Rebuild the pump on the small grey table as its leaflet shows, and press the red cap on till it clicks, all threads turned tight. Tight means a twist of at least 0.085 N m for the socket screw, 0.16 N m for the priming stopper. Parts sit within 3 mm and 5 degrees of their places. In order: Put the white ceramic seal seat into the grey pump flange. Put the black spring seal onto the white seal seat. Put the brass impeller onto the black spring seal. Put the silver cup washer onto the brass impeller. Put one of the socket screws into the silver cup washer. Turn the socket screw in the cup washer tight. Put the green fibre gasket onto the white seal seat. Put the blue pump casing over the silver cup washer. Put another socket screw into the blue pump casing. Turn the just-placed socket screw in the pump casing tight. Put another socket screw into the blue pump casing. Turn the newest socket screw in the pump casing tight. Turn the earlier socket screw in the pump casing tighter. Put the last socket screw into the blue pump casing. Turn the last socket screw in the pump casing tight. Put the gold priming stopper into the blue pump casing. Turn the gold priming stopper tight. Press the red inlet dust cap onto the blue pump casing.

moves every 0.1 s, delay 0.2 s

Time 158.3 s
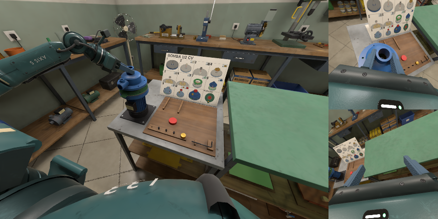C542 R635503231525550583592515463110e607544155 L460553378563562547559501419040e382537293 E520542

L510479470
L510485472
L507491479
L503496489
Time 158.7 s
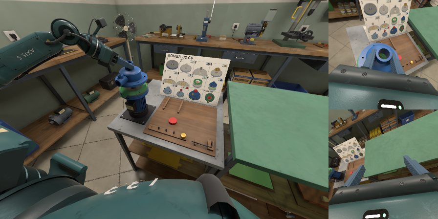C542 R634503231525550583592515463110e607544155 L464544368563562547559502419040e380536290 E520542

L501498496
hold
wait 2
L497498510
L493498520499500499500
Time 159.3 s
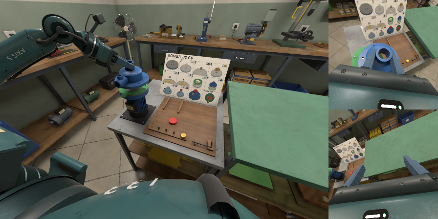C542 R634503231525550583592515463110e607544155 L465543364563562547559502419040e379536289 E520542

L491501525
L490506526499499500500
L493516520
L495523514
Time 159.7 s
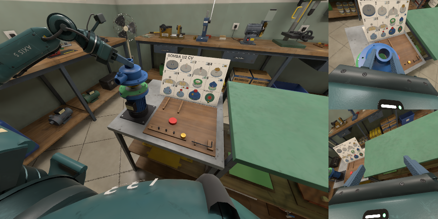C542 R634503231525550583592515463110e607544155 L462544373564562546559500419040e382536293 E520542

L497523506
L499517501
L500508499
hold
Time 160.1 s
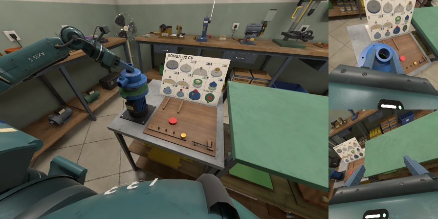C542 R634503231525550583592515463110e607544155 L461554378563562547560500420040e382537293 E520542

hold
L500498499
L500500499
L500502499
L499502499
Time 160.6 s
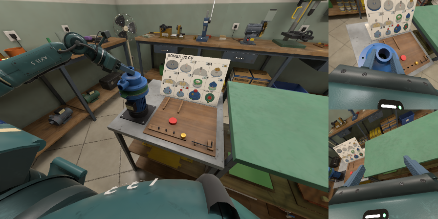C542 R635503231525550583592515463110e607544155 L461555378563562546560500420040e382538293 E520542

L499502499
L500502500
L500502500
L500503500
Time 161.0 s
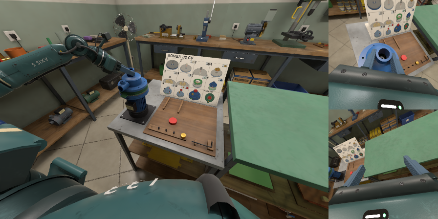C542 R634503231525550583592515463110e607544155 L460557378563562546559500420040e382538293 E520542

L500504500
L500502500
L500501500
L500502500
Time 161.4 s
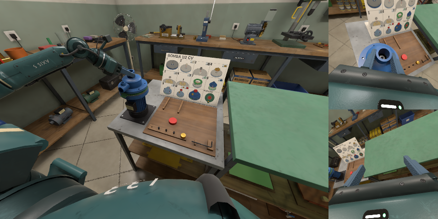C542 R634503231525550583592515463110e607544155 L460559378563563546560499420040e382538292 E520542

L500503500
L500502499
L500502499
L500502500
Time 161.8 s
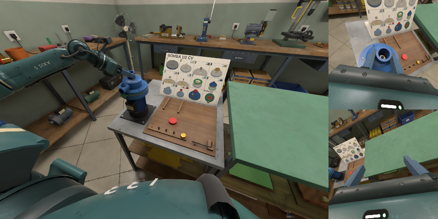C542 R635503231525550583592515463110e607544155 L461560378563562546560500420040e381538292 E520542

hold
hold
L500499500500500500500
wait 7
L500500500500500500514
hold
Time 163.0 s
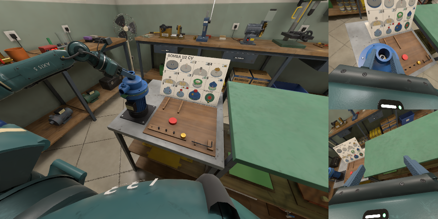C542 R635503231525550583592515463110e607544155 L460560378563561547560500420040e381538292 E520542

hold
hold
hold
hold
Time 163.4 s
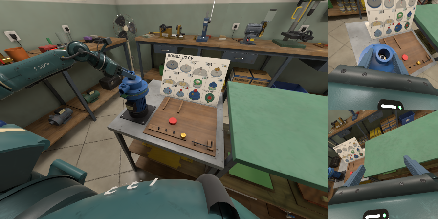C542 R634503231525550583592515463110e607544155 L460560378563561547560500420054e381538292 E520542

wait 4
L500501500499500500500
hold
L500501500499500500500
hold
hold
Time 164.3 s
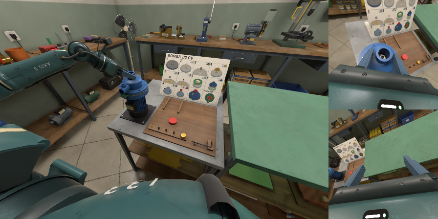C542 R634503231525550583592515463110e607544155 L460561378563562547560500420054e381538292 E520542

L499498500
L498492498500500501500
L496485495
L495476489497500503500
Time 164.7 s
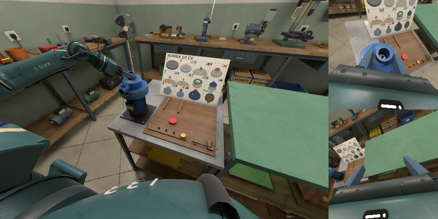C542 R635503231525550583592515463110e607544155 L460560378563562546560499420054e381538292 E520542

L497470482495499506495
L507478474494499508500
L517493469493500509488
L525512467492500511500
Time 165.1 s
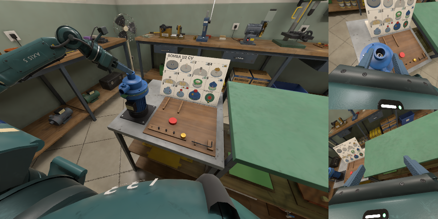C542 R634503231525550583592515463110e607544155 L459551373560567544560499420052e381537292 E520542

L531528467490500513492
L532539470489499514500
L530544473488499515492e525497529
L528547476488500516500e527498530
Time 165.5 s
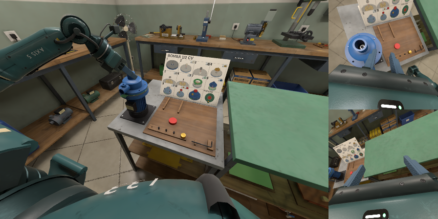C542 R634503231525550583592515463110e607544155 L469555359547581535561500420032e385535298 E520542

L526548478488500515495
L524551479488499515500
L522551482489499514500
L519552485490499513500
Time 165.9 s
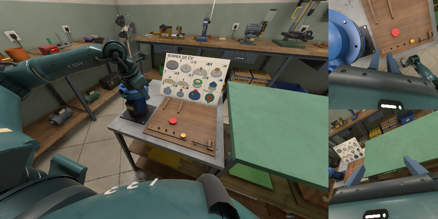C542 R634503231525550583592515463110e607544155 L483578346523596518562499421020e401536314 E520542

L516551487491499511500
L511545490493500509500e526513513
L506537494495500506500
L503525497498500503500
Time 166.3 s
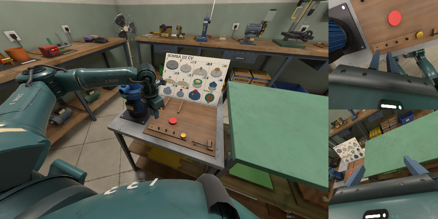C542 R634503231525550583592515463110e607544155 L490598340506600505563500422020e413542321 E520542

L501515499
L500506500500500500500
hold
L500500500
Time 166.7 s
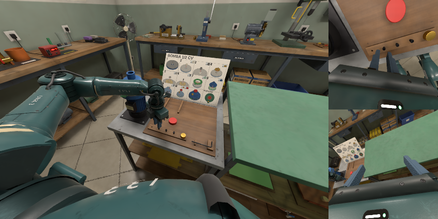C542 R634503231525550583592515463110e607544155 L492611339500600500563500422020e418546324 E520542

hold
L500501500
L500507500
L501513500500500499500
L501513500
L501510500
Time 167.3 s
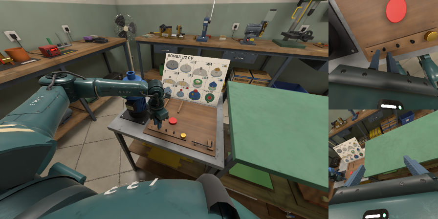C542 R634503231525550583592515463110e607544155 L492613339500600500563500422020e418547324 E520542

L500506500
L500502500500500500480
L500500500
hold
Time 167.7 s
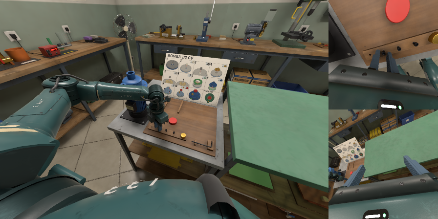C542 R634503231525550583592515463110e607544155 L492617339501600500563499422020e419549323 E520542

hold
hold
hold
L500492500
L500483501
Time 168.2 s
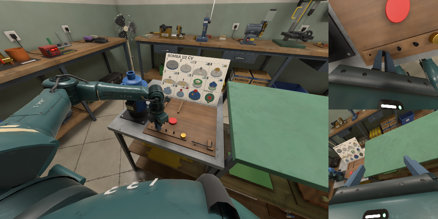C542 R634503231525550583592515463110e607544155 L492617338501600500563499422009e419549323 E520542

L498471501
L497461502
L494452504
Re500500500 L491446506499501500500e493475497
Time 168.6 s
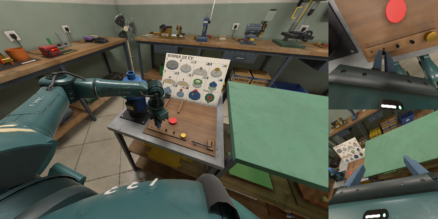C542 R635503231525550583592515463110e607544155 L492607339501600500563499422009e417544323 E520542

L487444509
L483445512
L479449515500501500500
L476452517
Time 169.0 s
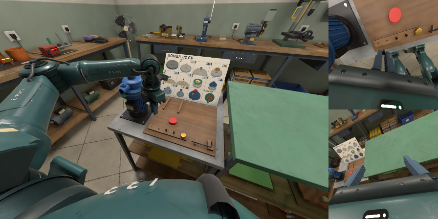C542 R635503231525550583592515463110e607543155 L487583342502600500562499422009e413533321 E520542

L472454520
L467457523e491482492
L463464526500501501500e490479490
L460470528e491480490
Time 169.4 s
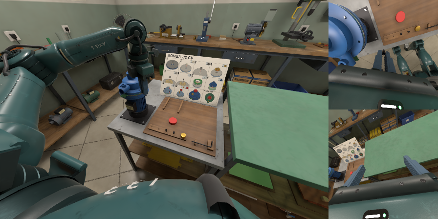C542 R635503231525550583592515463110e607543155 L475562351502600500561499421009e408526318 E520542

L457478531e492486491
L455488533e492493492
L457505531500501500500e492504495
L462520527
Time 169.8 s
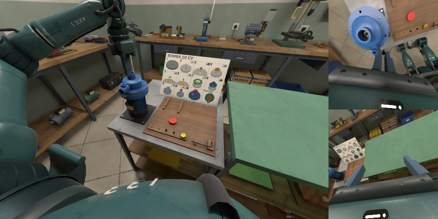C542 R634503231525550583592515463110e607544155 L460551362501600499561499421009e405521315 E520542

L474530519
L486532511
L495524504
L499515501501500500500
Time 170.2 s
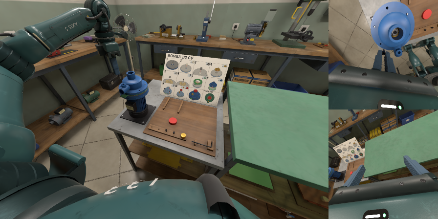C542 R634503231525550583592515463110e607544155 L444557373501600499560498420009e403524313 E520542

L500507500
hold
hold
hold
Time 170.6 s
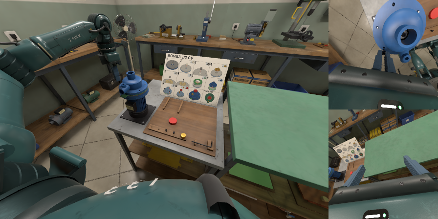C542 R634503231525550583592515463110e607544155 L442565374501600500560499420009e401527313 E520542

L501501500
L501503499
L501504499
L500505500
L500505500
L500505500
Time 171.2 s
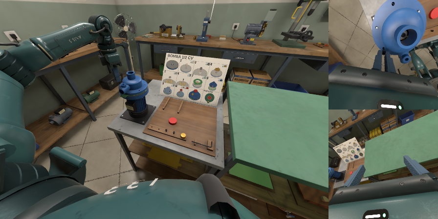C542 R635503231525550583592515463110e607544155 L443566374501600500560499420009e401527313 E520542

L500505500
L500505500
L500506500
L500506500
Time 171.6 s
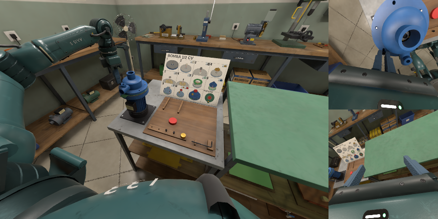C542 R634503231525550583592515463110e607544155 L442568374501600500560499420009e400528313 E520542

L500505500
L500505500
L500505500
L500505500
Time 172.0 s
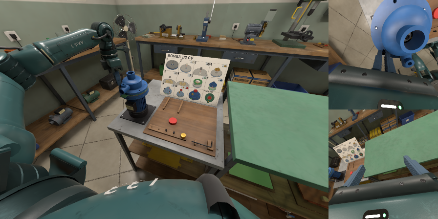C542 R634503231525550583592515463110e607544155 L442571374501600500560499420009e400529312 E520542

L500505500
L500505500
hold
L500500500
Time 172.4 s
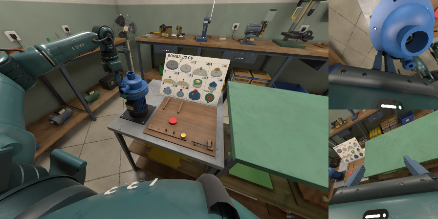C542 R634503231525550583592515463110e607544155 L443573374501600500560499420009e400530312 E520542

L500500501
hold
hold
hold
hold
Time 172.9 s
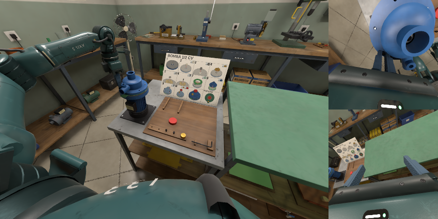C542 R634503231525550583592515463110e607544155 L443573374501600500560499420009e400530313 E520542

L499500502501520500500
L499500502501540500500
L499500503501547500500
L499500503501549500500
L499500503501548500500
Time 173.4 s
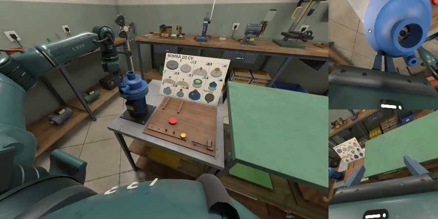C542 R635503231525550583592515463110e607544155 L443573374501600500525499403009e400530313 E520542

L500500503501545500500
L500500502501528500500
L499500502500510500500
hold
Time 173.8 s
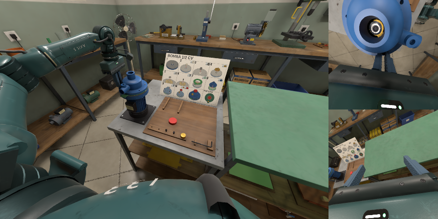C542 R634503231525550583592515463110e607544155 L443573375501600499460500409009e400531313 E520542

hold
L499500501501479501510e498496497
L498500500501458501505
L499500498500451500500
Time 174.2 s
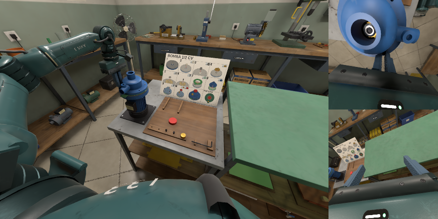C542 R634503231525550583592515463110e607544155 L443573375501600499460500408009e400530313 E520542

L500500497499450500500
L500500497499451500500
L500500498500450500500
L501500498500450500500
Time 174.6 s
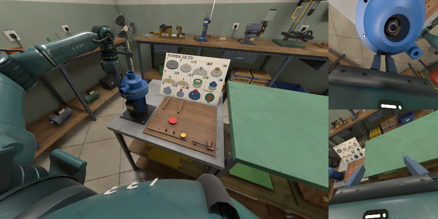C542 R635503231525550583592515463110e607543155 L442573374501600500523499403014e400530313 E520542

L501500498499458500486
L500500499500497500500e499497499
L498500501501537500500e499497499
L498500503501555500500
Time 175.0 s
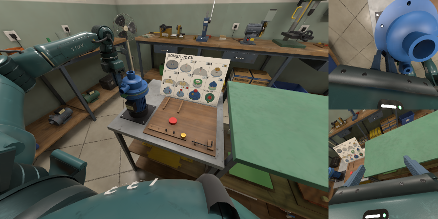C542 R634503231525550583592515463110e607543155 L442573373501600500581499442012e399530312 E520542

L498500504500559500500
L499500504500560500500
L499500504501559500500
L500500504501559500500
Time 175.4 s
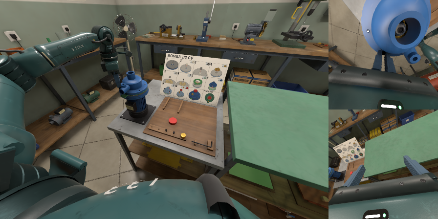C542 R634503231525550583592515463110e607544155 L442573374501600499513499401009e400531313 E520542

L501500504501550500510e503497502
L500500502501509500505
L499500499500465500500
L498500497500445500500
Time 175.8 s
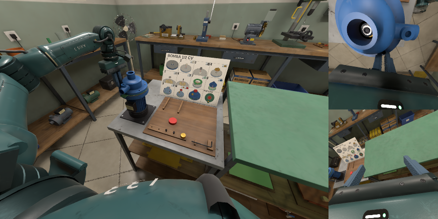C542 R635503231525550583592515463110e607544155 L442573376501600499442500419016e401530313 E520542

L499500496500441500500
L501500496499441500500
L502500497499441500500e499497499
L502500497499440501500
